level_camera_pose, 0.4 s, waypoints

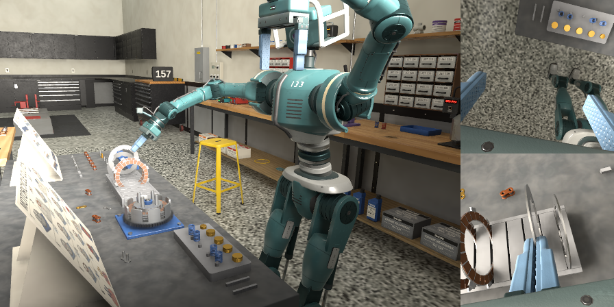R -388 330 1442, -63 71 -33, -47 0 88, 1. L 103 -6 768, 0 100 0, -46 0 89, 110. Base. Camera 1355, 0 23 97, 100 -1 0
R403583611437571467453500588001 L526499442500600500454500589110 B500500500

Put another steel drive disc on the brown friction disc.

R416557590432560457431469565000
